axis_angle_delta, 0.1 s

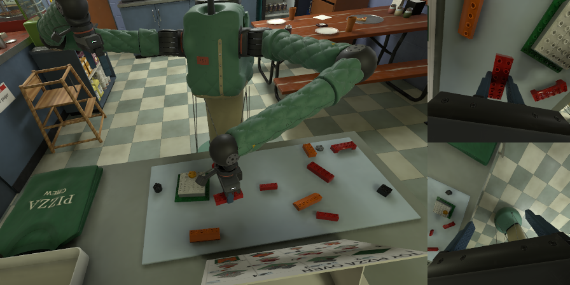R 576 -324 385, 0 0 -100, -52 -85 0, 110. L 844 186 72, 0 0 -100, -89 -46 0, 30. Base. Camera 1290 278 715, -72 -20 -66, -20 98 -8

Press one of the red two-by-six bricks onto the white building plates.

right position: 0.0 0.0 0.0
left position: -1.1 -5.5 0.6; rotation: 0.01 0.01 -1.00 9.5; gripper: 0.0
